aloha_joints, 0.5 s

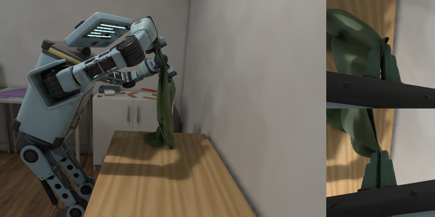R joints 138 10 -73 85 -91 100 -31, 502 19 1264, 44 12 -89, 84 28 46, 3. L joints 88 43 -37 95 73 -92 -74, 604 257 1085, 42 -36 -83, 81 -27 53, 4. Torso joints 438. Base. Camera 407 -1318 1370, 8 96 -26, 100 -7 6
[1.543, 0.753, -0.645, 1.660, 1.282, -1.598, -1.288, 0.03, 2.413, 0.172, -1.268, 1.483, -1.591, 1.753, -0.547, 0.03, 0.438, 0.000, 0.000, 0.000]

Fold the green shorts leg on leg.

[1.755, 0.674, -0.723, 1.536, 1.162, -1.675, -1.417, 0.05, 2.486, 0.182, -1.289, 1.400, -1.484, 1.744, -0.326, 0.05, 0.438, 0.000, 0.000, 0.000]
